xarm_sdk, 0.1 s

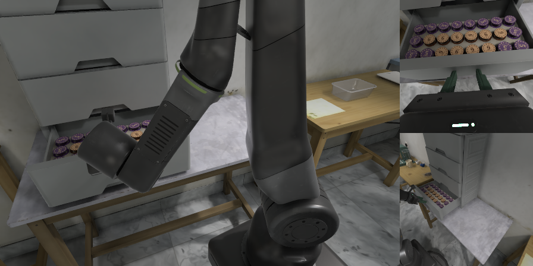R 386 272 129, 69 -7 -72, -10 -100 0, 45. Base. Camera -117 287 536, 74 -37 -57, -45 -89 -1
arm.set_servo_cartesian([386.2, 271.5, 128.7, 179.8, -43.7, -5.3])
arm.set_gripper_position(351)
base.move(0.0, 0.0, 0.0)

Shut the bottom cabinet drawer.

arm.set_servo_cartesian([399.8, 270.7, 129.5, 179.8, -43.8, -5.4])
base.move(0.0, 0.2, 0.0)
